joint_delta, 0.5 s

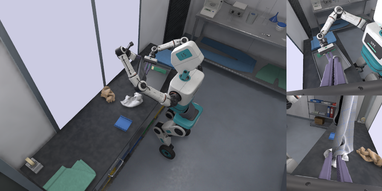R joints 120 31 -128 89 6 53 86, 457 26 229, -20 86 -47, 97 23 0, 14. L joints 127 31 -82 42 148 -112 -53, 457 156 522, -12 -76 -64, -99 15 1, 3. Torso joints 252. Base. Camera -290 1231 1639, 33 -53 -78, -81 -58 6

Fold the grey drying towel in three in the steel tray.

L500500500500500500500503
